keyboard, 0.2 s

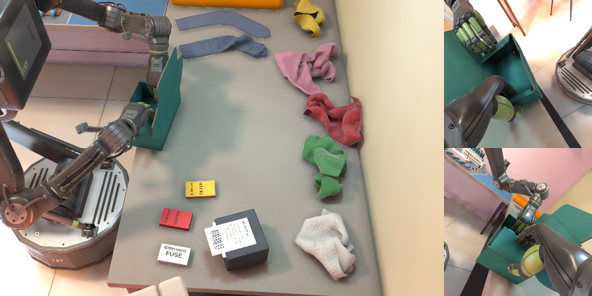R -248 1004 851, 6 94 34, 17 -34 92, 48, tips 15 16 124, 21 78 125, 4 79 125, -12 79 121, -28 81 110. L -213 1062 1049, 2 99 14, 7 -14 99, 5, tips 11 -41 123, 16 -59 125, 4 -64 123, -13 -64 121, -27 -70 109. Base. Camera 1853, 0 79 61, 100 0 0

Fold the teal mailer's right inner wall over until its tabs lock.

R> d1 f15 w4 k4 j1 z2 index 1 1 0 L> x5
